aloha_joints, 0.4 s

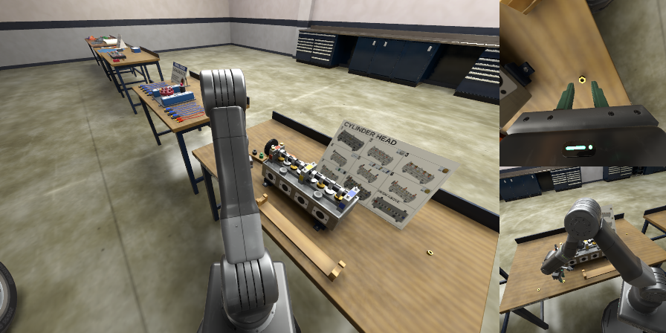R joints -10 48 85 0 47 -2, 579 28 50, 0 0 -100, -21 98 0, 32. Torso joints 453. Base. Camera -83 -1 703, 75 -1 -66, -2 -100 0
[-0.180, 0.841, 1.487, -0.001, 0.814, -0.026, 0.29, 0.453, 0.000, 0.000, 0.000]

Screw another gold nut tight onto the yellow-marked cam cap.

[-0.181, 0.849, 1.489, 0.000, 0.806, -0.039, 0.29, 0.453, 0.000, 0.000, 0.000]
